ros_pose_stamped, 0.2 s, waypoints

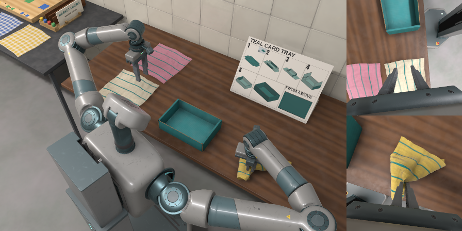R 460 -277 51, 17 3 -98, 40 -92 4, 10. L 410 376 189, 0 0 -100, -98 -21 1, 46. Base. Camera -228 -602 1257, 41 49 -77, 73 -68 -4
right_pose: {position: {x: 0.4601, y: -0.2773, z: 0.0509}, orientation: {x: 0.975, y: 0.206, z: 0.087, w: 0.001}}
right_gripper: {position: 0.0098}
left_pose: {position: {x: 0.4104, y: 0.3757, z: 0.1892}, orientation: {x: 0.777, y: -0.629, z: 0.000, w: 0.003}}
left_gripper: {position: 0.0463}
base: {forward: 0.0000, left: 0.0000, turn_left: 0.000}

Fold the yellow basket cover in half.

right_pose: {position: {x: 0.4595, y: -0.2771, z: 0.0513}, orientation: {x: 0.975, y: 0.206, z: 0.087, w: 0.001}}
right_gripper: {position: 0.0299}
left_pose: {position: {x: 0.4191, y: 0.3527, z: 0.1892}, orientation: {x: 0.777, y: -0.629, z: -0.001, w: -0.001}}
left_gripper: {position: 0.0403}
base: {forward: 0.0000, left: -0.0001, turn_left: 0.000}
